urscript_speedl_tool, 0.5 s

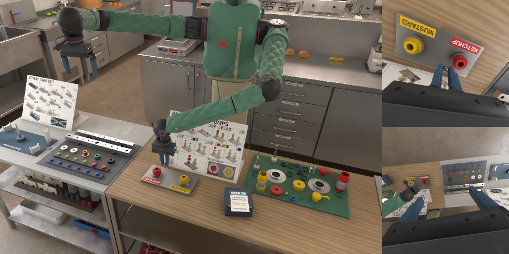R -439 460 1094, 0 100 0, -97 0 24, 110. L -127 944 1106, 0 100 0, -96 0 27, 14. Base. Camera 1044, 0 55 84, 100 0 0

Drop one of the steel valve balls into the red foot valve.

speedl(in_tool([0.000, -0.001, 0.000, 0.00, 0.00, 0.00]), a=5) # right
rq_move(0) # right
speedl(in_tool([0.001, 0.082, 0.052, 0.00, 0.01, -0.04]), a=5) # left
rq_move(238) # left
set_base([0.000, 0.000, 0.000])
